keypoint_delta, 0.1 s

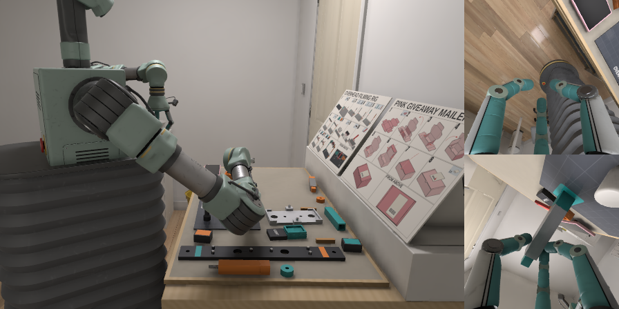R 24 345 1215, 2 29 96, -100 5 0, 20, tips 0 -27 146, 5 12 142, -10 11 143. L -294 253 1307, 0 100 0, 98 0 -19, 32, tips 0 24 147, 21 -12 146, -21 -12 147. Base. Camera 455, 0 25 97, 100 -1 0

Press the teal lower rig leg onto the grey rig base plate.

R499499498522499499477501500t500492501i520507503m486505502 L500500500505500499496500501i500500500m500500500 B500500500
